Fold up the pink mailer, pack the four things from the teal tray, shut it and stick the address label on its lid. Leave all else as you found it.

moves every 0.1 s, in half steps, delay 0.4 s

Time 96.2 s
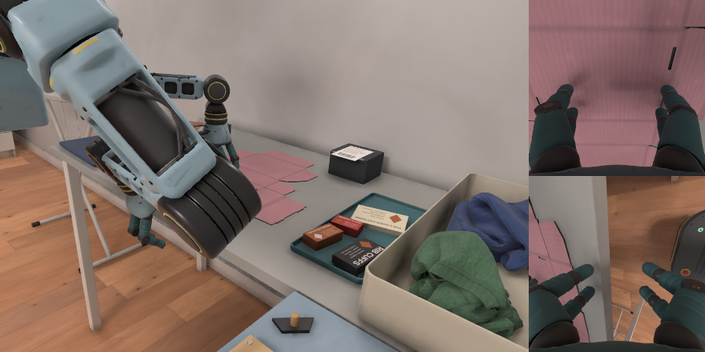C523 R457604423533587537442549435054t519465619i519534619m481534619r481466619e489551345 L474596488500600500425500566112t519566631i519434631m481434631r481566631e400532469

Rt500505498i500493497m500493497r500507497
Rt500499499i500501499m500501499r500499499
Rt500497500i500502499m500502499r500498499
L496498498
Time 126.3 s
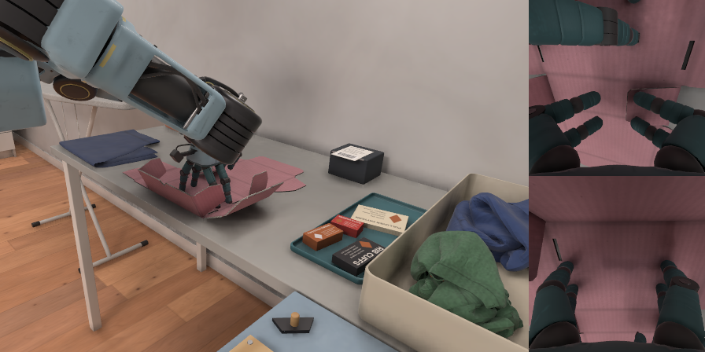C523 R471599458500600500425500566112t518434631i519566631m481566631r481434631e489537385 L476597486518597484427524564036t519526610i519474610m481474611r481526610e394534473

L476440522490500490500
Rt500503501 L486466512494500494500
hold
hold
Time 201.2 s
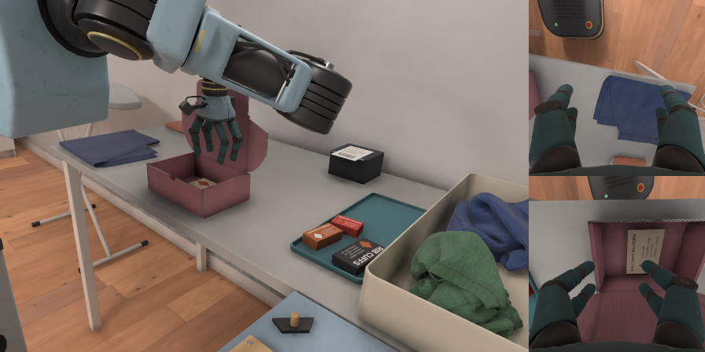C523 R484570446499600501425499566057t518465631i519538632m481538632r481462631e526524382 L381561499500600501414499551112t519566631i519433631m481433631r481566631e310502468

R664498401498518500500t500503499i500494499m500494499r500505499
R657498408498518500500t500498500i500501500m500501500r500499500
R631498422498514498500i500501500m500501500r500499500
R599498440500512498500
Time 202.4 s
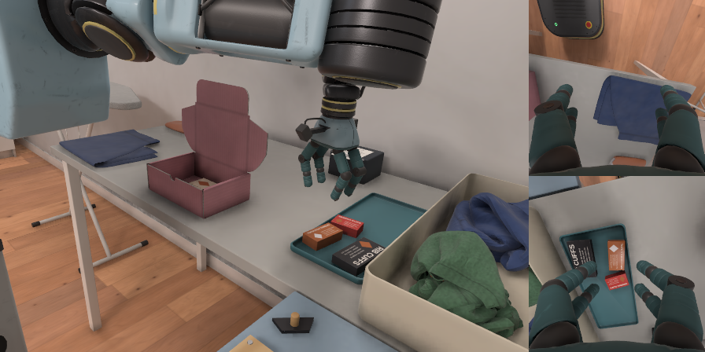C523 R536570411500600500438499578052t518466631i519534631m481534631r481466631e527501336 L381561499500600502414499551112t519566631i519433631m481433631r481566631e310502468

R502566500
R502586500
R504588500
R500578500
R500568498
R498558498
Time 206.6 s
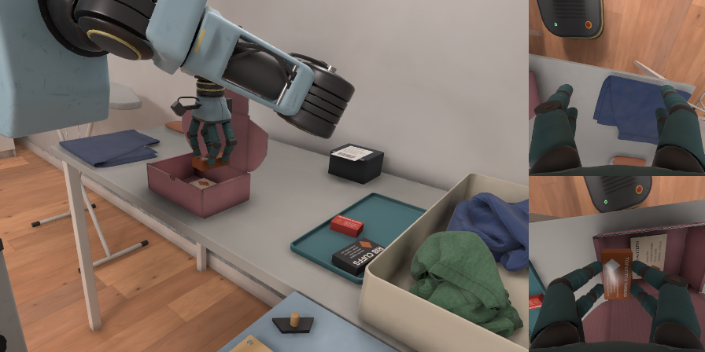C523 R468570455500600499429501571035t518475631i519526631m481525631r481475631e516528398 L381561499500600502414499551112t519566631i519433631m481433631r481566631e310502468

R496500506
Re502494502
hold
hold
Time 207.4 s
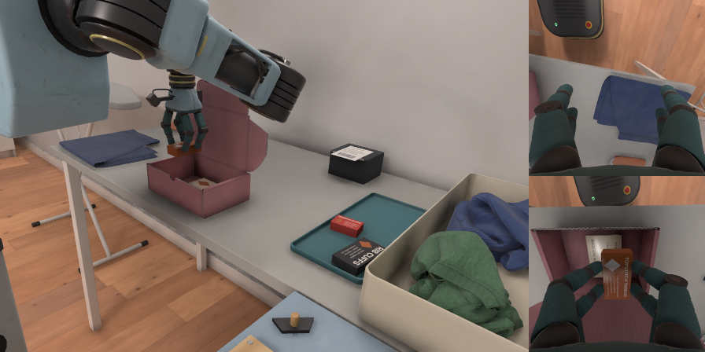C523 R457570466500600500425500566035t518475631i519526631m481525631r481475631e507526410 L381561499500600502414499551112t519566631i519433631m481433631r481566631e310502468

R504584500
R502576498
R500564498
R500548496
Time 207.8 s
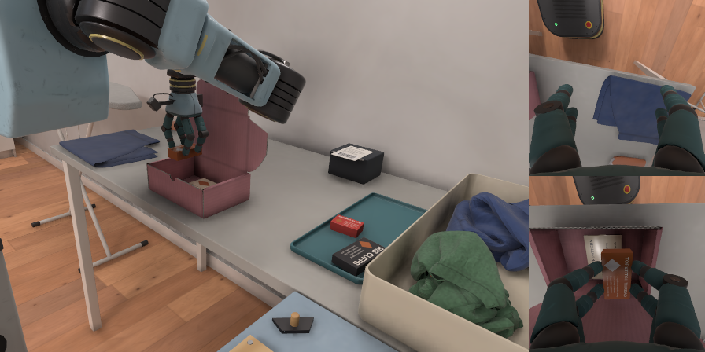C523 R458575467500600500425500566035t518475631i519526631m481525631r481475631e507529409 L380561499500600502414499551112t519566631i519433631m481433631r481566631e310502468

R500536498t500506499i500490498m500491498r500509498
R500522496t500502499i500497499m500497499r500503499
Rt500499500i500501500m500501500r500499500
Rt500497500i500503500m500503500r500497500
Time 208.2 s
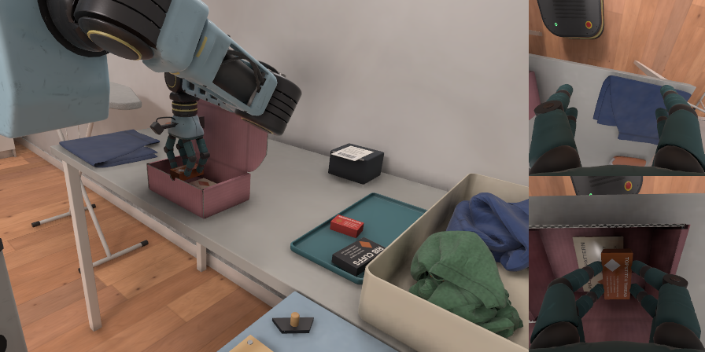C523 R458588467500600500425500567035t518475631i519526631m481525631r481475631e505533407 L380561499500600502414499551112t519566631i519433631m481433631r481566631e310502468

Rt500495500i500505500m500505500r500495500
Rt500491500i500509500m500509500r500491500
Rt500493500i500507500m500507500r500493500
hold
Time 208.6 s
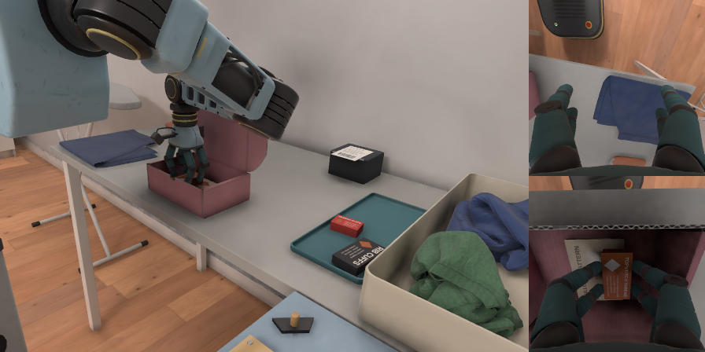C523 R458592467500600500425500566038t518473631i519527631m481527631r481473631e505534406 L380561499500600502414499551112t519566631i519433631m481433631r481566631e310502468

hold
hold
hold
hold
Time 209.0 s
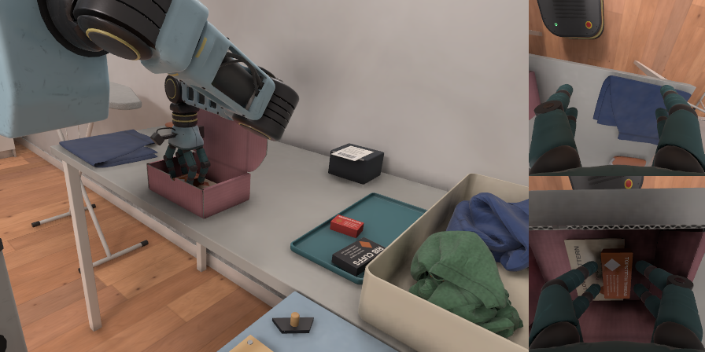C523 R458592467500600500425500566053t518465631i519534631m481534631r481466631e505534406 L380561499500600502414499551112t519566631i519433631m481433631r481566631e310502468

R500456498
R502414492500502500500t500501500i500498500m500498500r500502500
R518382474500508500500i500499500m500499500r500501500
R539380449498520500500
R575412415498536502500e575474431
R606452384498550500500e590482387
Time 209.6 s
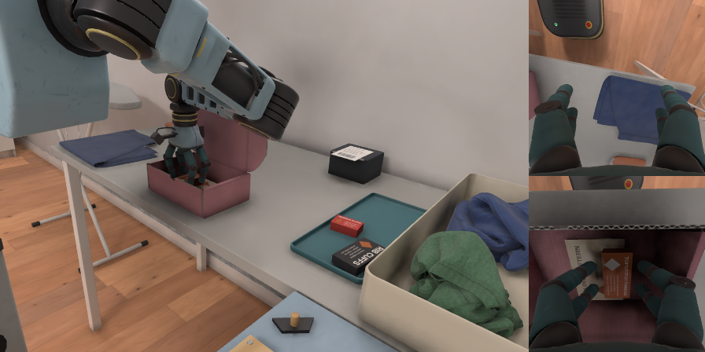C523 R458588467500600500425500567054t518465631i519535631m481535631r481465631e506532407 L380561499500600502414499551112t519566631i519433631m481433631r481566631e310502468

R628482364498558500500
R636496356498562500500
R642500360498564500500
R646500368496566500500
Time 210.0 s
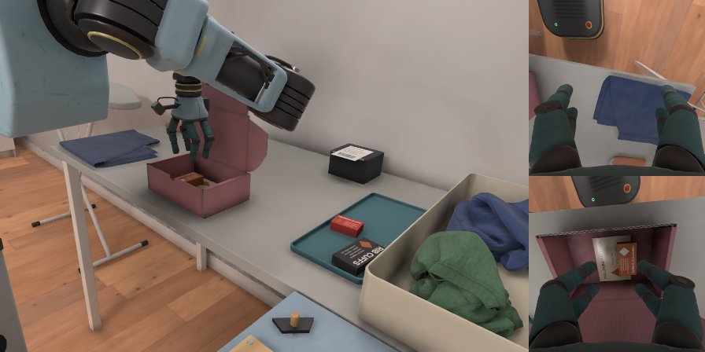C523 R465571458500600501435499576053t518466631i519534631m481534631r481466631e517528397 L380561499500600501414499551112t519566631i519433631m481433631r481566631e310502468

R658500390496572498500
R673500415496576498500
R685500451498580498500
R692498479498580498500
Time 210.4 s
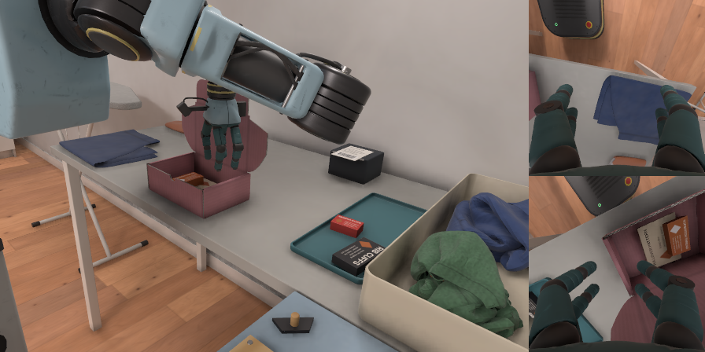C523 R488570435499600501465498594053t518466631i519534631m481534631r481466631e529522366 L381561499500600502414499551112t519566631i519433631m481433631r481566631e310502468

R690498497500578498500
R680500505500574498500
R650500508500562498500
R616500506500548498500
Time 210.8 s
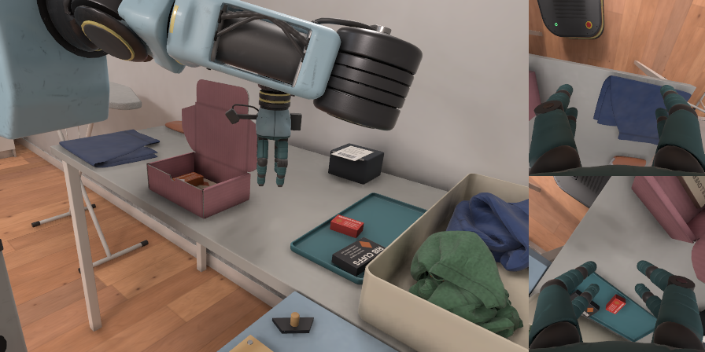C523 R517570423499600500509500600053t518466631i519534631m481534631r481466631e530511347 L381561498500600502414499551112t519566631i519433631m481433631r481566631e310502468

R570498503500530498500
hold
hold
hold
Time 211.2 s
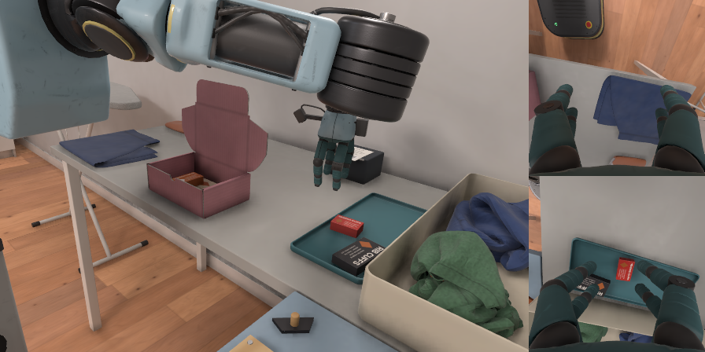C523 R546570423499600500547501588053t518466631i519534631m481534631r481466631e530511349 L381561499500600502414499551112t519566631i519433631m481433631r481566631e310502468

hold
hold
R498536500t500499500m500501500r500499500e500504504
R498570498
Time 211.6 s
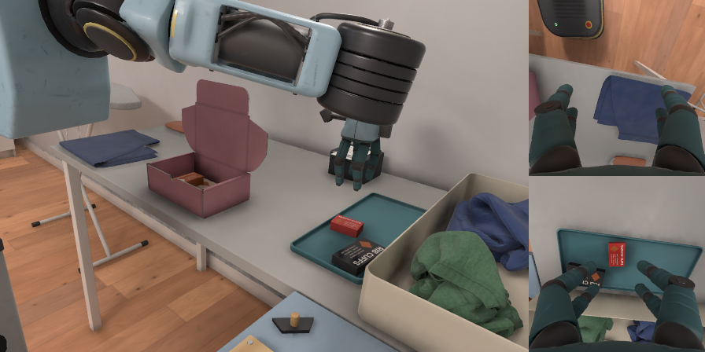C523 R552570424499600500556500583053t518466631i519534631m481534631r481466631e530512350 L381561499500600502414499551112t519566631i519433631m481433631r481566631e310502468

R498594498
R498596498
R498586498
R498572496
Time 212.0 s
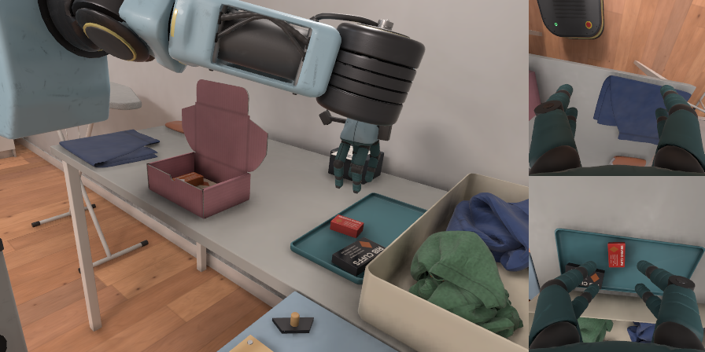C523 R552575424499600500556500583053t518465631i519534631m481535631r481466631e530513351 L381561499500600502414499551112t519566631i519433631m481433631r481566631e310502468

R498562496
R498552496
R498534498
hold
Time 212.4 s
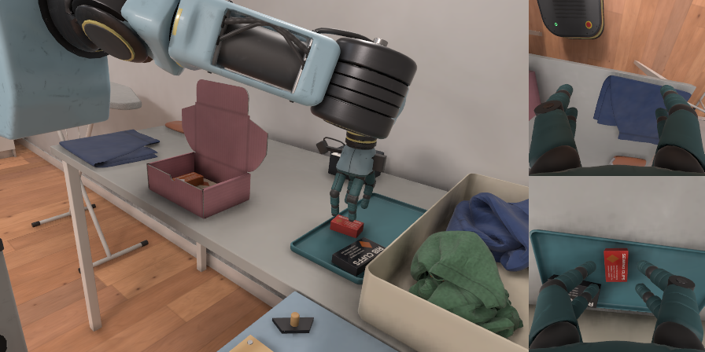C523 R552591424499600500556501583053t518465631i519534631m481535631r481465631e530517353 L381561499500600502414499551112t519566631i519433631m481433631r481566631e310502468

hold
Rt500505500i500495500m500495500r500505500
R500500500
Rt500505500i500495500m500495500r500505500
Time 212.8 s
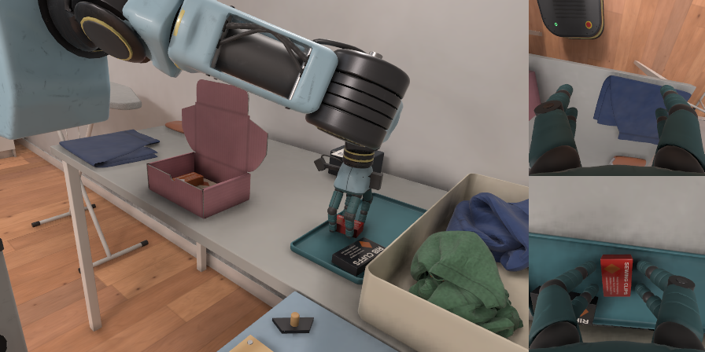C523 R552597424499600500555500583053t518465631i519534631m481535631r481465631e529520354 L381561499500600502414499551112t519566631i519433631m481433631r481566631e310502468

Rt500505500i500495500m500495500r500505500
Rt500505500i500495500m500495500r500505500
R498498498t500505500i500495500m500495500r500505500
Rt500505500i500495500m500495500r500505500
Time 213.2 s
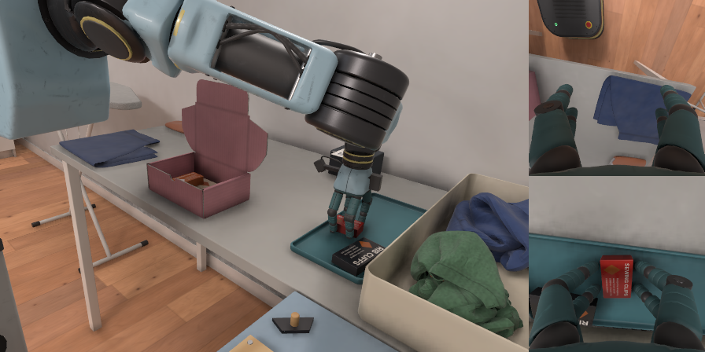C523 R552597424500600500556500583045t518469631i519530631m481531631r481469631e529520354 L381561499500600502414499551112t519566631i519433631m481433631r481566631e310502468

Rt501500500i500498500m500499500r500501500
Rt500503499i500493498m500494499r500506499
Rt500506498i500488496m500489497r500511497
Rt500509498i500485496m500486496r500514496
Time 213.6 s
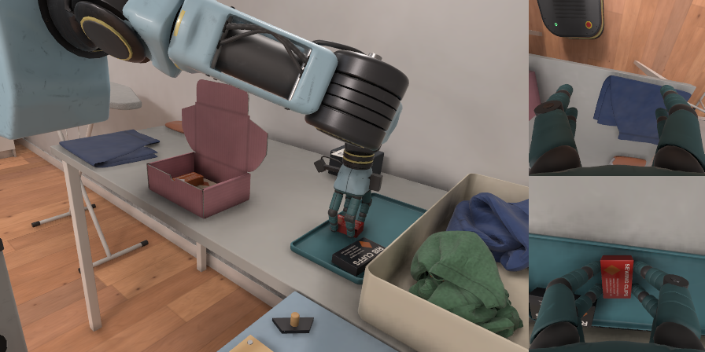C523 R552597424500600500556500583037t518474631i519527632m481527631r481473631e529520354 L381561499500600502414499551112t519566631i519433631m481433631r481566631e310502468

Ri500487496
Rm500488497
hold
hold
R500458498
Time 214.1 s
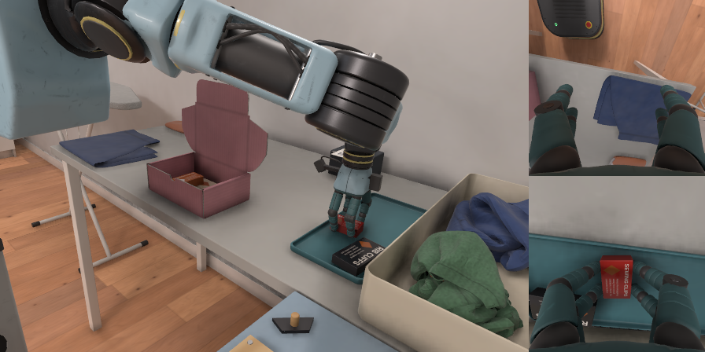C523 R552597424500600500556500583035t519475631i519525631m481525631r481474631e529520354 L381561499500600502414499551112t519566631i519433631m481433631r481566631e310502468

R494418498
R468382500500488500500
R432374501500472500500
R386398502500450500500
R350432500500432500500
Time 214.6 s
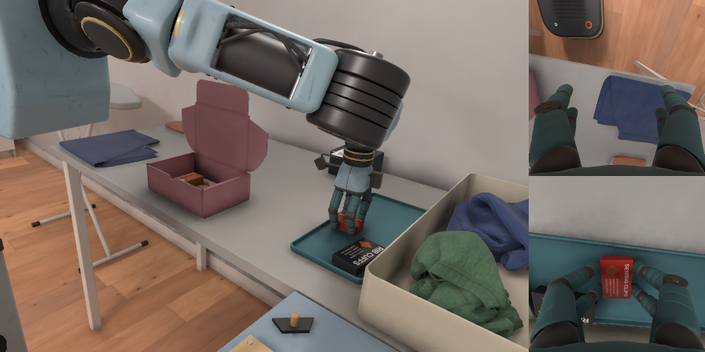C523 R552591424500600500556500583035t519475631i519525631m481525631r481474631e529518353 L381561499500600502414499551112t519566631i519433631m481433631r481566631e310502468

R326462505498422500500
R316474513498416502500e502516532
R316482531498414502500e503536568
R321484551500412502500
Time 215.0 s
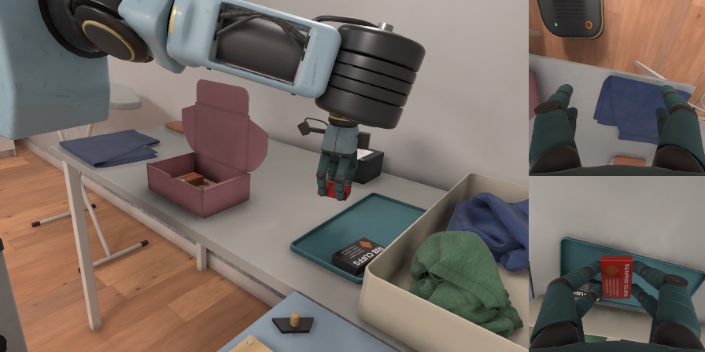C523 R536574424501600501535499594035t519475631i519525631m481525631r481474631e530512348 L381561499500600502414499551112t519566631i519433631m481433631r481566631e310502468

R331490575500412502500
R341492594500414502500
R352496604500418502500
R366496604500424502500
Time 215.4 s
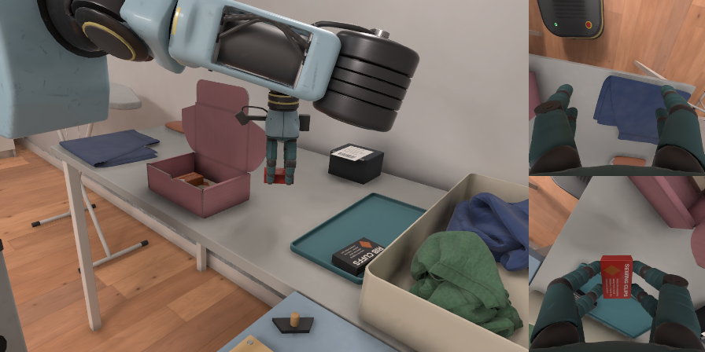C523 R503570431501600500480500598035t519475631i519525631m481525631r481474631e530517357 L381561499500600502414499551112t519566631i519433631m481433631r481566631e310502468

R387498588502436502500
R413498567502450500500
R447498539502470500500
hold
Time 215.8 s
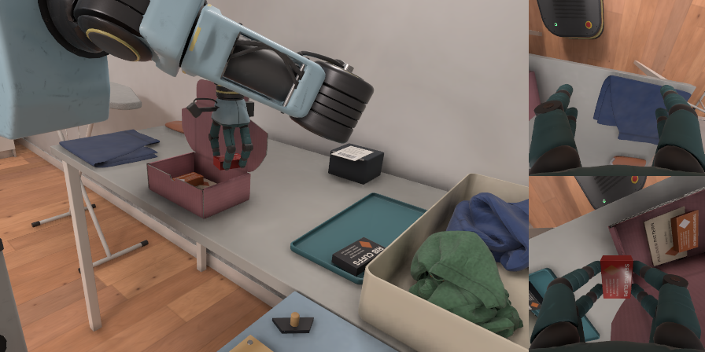C523 R481570446500600499442501582035t519475631i519525631m481525631r481475631e524526384 L381561499500600502414499551112t519566631i519433631m481433631r481566631e310502468

hold
hold
R502500498502500502500
hold
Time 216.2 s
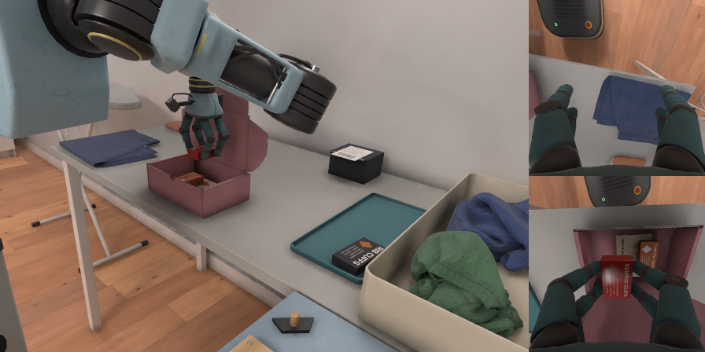C523 R470570455501600499426501567035t519475631i519525631m481525631r481475631e517527397 L380561499500600502414499551112t519566631i519433631m481433631r481566631e310502468

hold
hold
hold
hold
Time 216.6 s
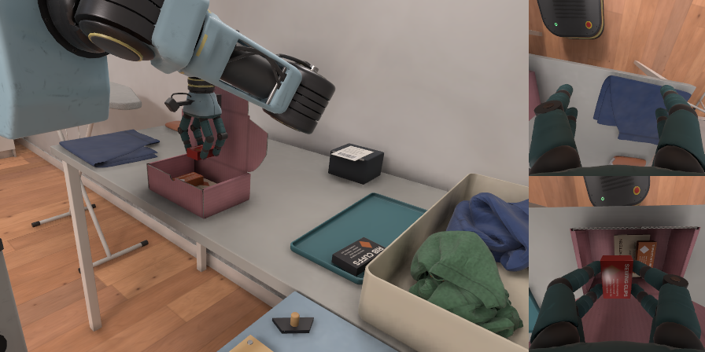C523 R470570455500600500425500566035t519475631i519525631m481525631r481475631e517528397 L380561499500600502414499551112t519566631i519433631m481433631r481566631e310502468

hold
R502500496
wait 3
R502530500
R504562502
R504586502
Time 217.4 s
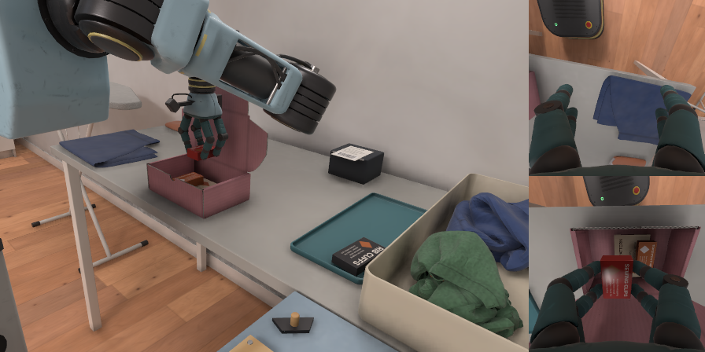C523 R470570455500600500425500567035t519475631i519525631m481525631r481475631e518528396 L380561499500600502414499551112t519566631i519433631m481433631r481566631e310502468

R504590500
R502582498e492520492
R500570496
R500554496
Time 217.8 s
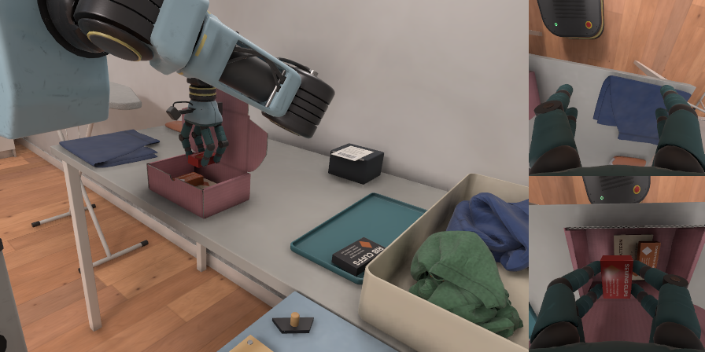C523 R471580456500600500425500567035t519475631i519525631m481525631r481475631e517530395 L380561499500600502414499551112t519566631i519433631m481433631r481566631e310502468

R500538498t500506499i501491498m501491498r501510498
R502522498t500502499i500497499m500497499r500503499
R502510498t500499500i500501500m500501500r500499500
Rt500497500i500503500m500503500r500497500
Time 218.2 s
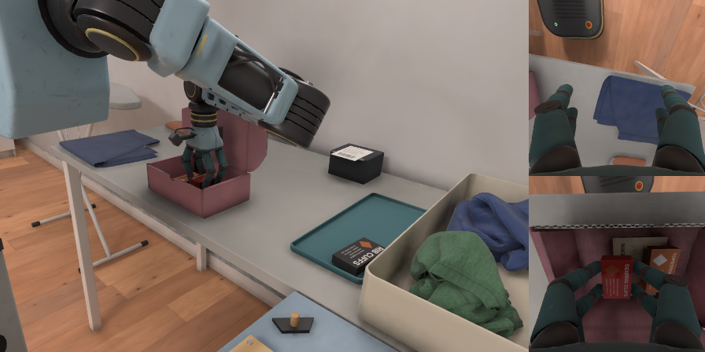C523 R471591456500600500425500567035t519475631i519525631m481525631r481475631e515534394 L380561499500600502414499551112t519566631i519433631m481433631r481566631e310502468

Rt500495500i500505500m500505500r500495500
Rt500491500i500508500m500509500r500491500
Rt500493500m500507500r500493500
Rt500496500i500504500m500504500r500496500
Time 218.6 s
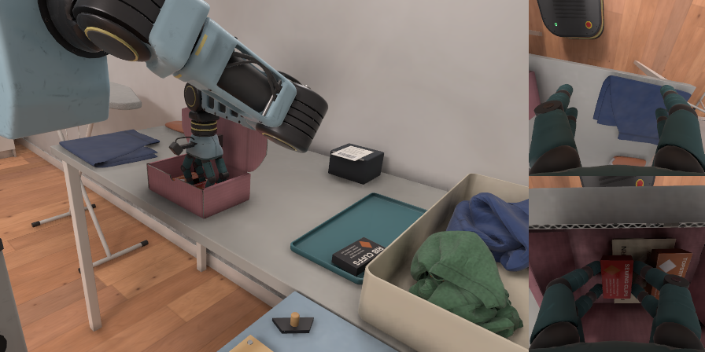C523 R471594456500600500425500567038t519473631i519527631m481527631r481473631e515535393 L380561499500600502414499551112t519566631i519433631m481433631r481566631e310502468

hold
hold
R498460496
R498418494t500494500i500506500m500506500r500494500
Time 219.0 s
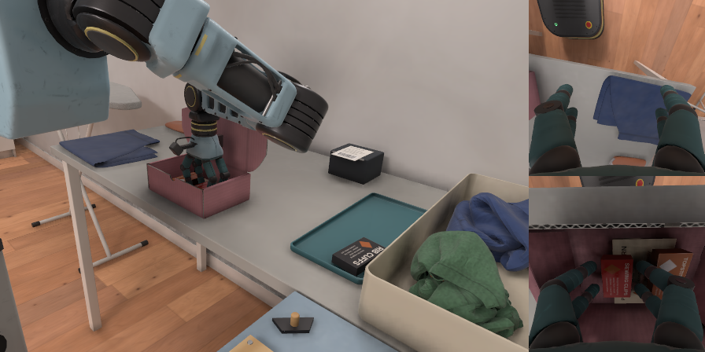C523 R471594456500600500425500567053t519465631i519534631m481534631r481466631e515535393 L380561499500600502414499551112t519566631i519433631m481433631r481566631e310502468

R506378484500506500500t500482500i500518500m500518500r500482500
R519364468500516500500t500475501i500529500m500529500r500471500
R555396431498538500500i500524500m500524500r500476500
R588442397498560500500t500487499
R614478374498576500500t500494499
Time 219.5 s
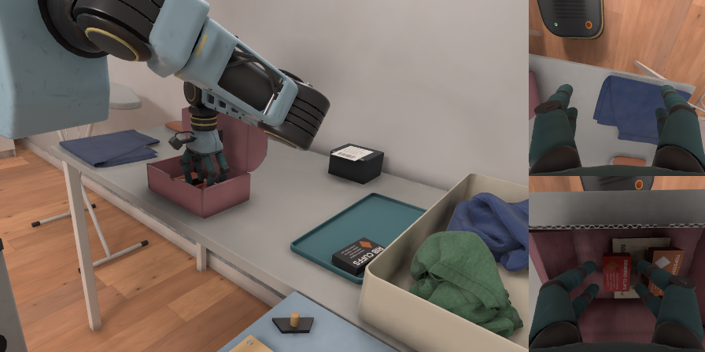C523 R471586456500600500426499567059t519462631i519537631m481537631r481463631e517531394 L380561499500600502414499551112t519566631i519433631m481433631r481566631e310502468

R628494366498584500500
R640498378498588500500
R652500400498588498500
R667500431496586498500
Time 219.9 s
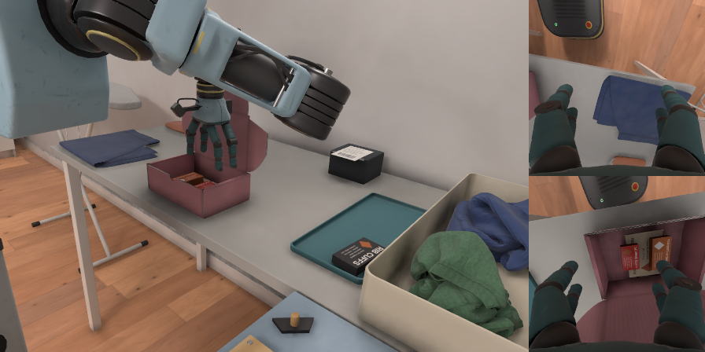C523 R480570444499600501443499582109t519438631i519563631m481563631r481437631e526526378 L380561499500600501414499551112t519566631i519433631m481433631r481566631e310502468

R677500459496580498500
R682500483498574498500
R684498499500570498500e502480492
R678498507500568498500
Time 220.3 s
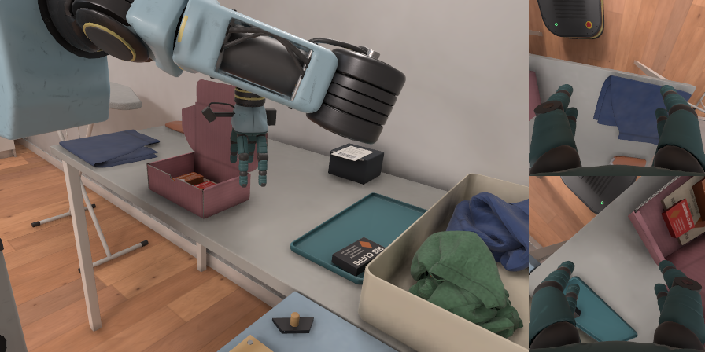C523 R504570425499600501490499599112t519436631i519564631m481564631r481436631e530514351 L381561498500600502414499551112t519566631i519433631m481433631r481566631e310502468

R666498509500564498500
R638500508500552498500
R604500506500540498500
R562500503500524496500
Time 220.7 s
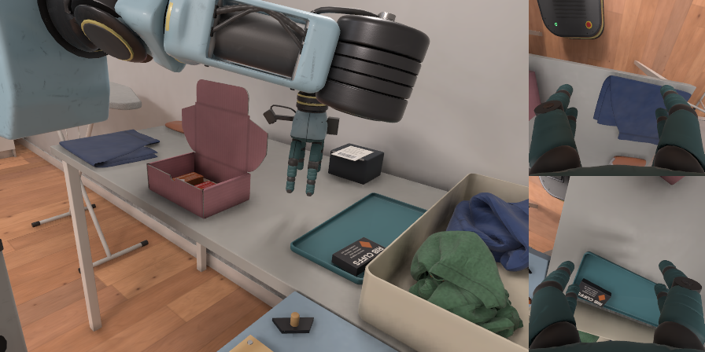C523 R534570422499600500533500595112t519436631i519564631m481564631r481436631e530510347 L381561499500600502414499551112t519566631i519433631m481433631r481566631e310502468

R528498502500512496500
hold
hold
hold
